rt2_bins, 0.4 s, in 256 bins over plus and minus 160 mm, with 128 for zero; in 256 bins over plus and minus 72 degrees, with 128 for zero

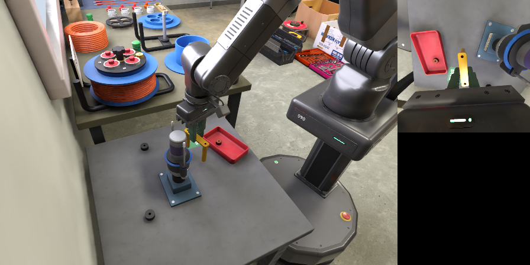R 499 -201 787, 0 0 -100, 100 8 0, 18. Base. Camera 818 179 1265, -47 -55 -69, -78 62 4

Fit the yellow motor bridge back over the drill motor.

0 150 140 194 128 128 119 255 128 128 128
